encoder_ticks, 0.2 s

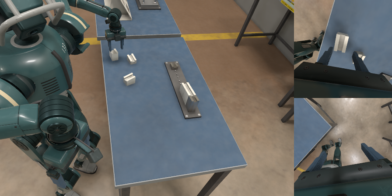R joints -14 130 34 107 -49 91 -146, 373 -303 1249, 0 0 -100, 0 -100 0, 110. L joints 84 137 -98 129 86 -77 124, 127 512 986, 2 0 -100, 75 66 1, 62. Torso joints 464. Base. Camera 589 -499 1813, -15 64 -75, 94 32 9
1888,3531,2430,3260,1496,3085,388,110,2998,3611,934,3520,3029,1176,3456,62,464,0,0,2048

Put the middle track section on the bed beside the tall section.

1887,3530,2428,3264,1493,3080,389,110,3007,3630,907,3514,3015,1187,3435,62,467,0,0,2048
